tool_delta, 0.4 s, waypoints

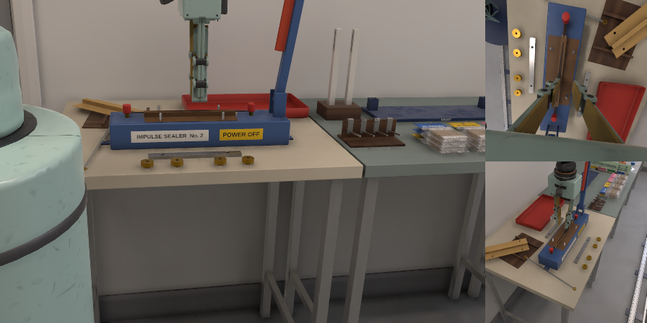R -89 290 1211, 1 100 2, -20 -2 98, 34. Base. Camera 408, 2 36 93, 100 -4 0

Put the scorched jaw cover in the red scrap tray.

R520478496501501500500 B500500500
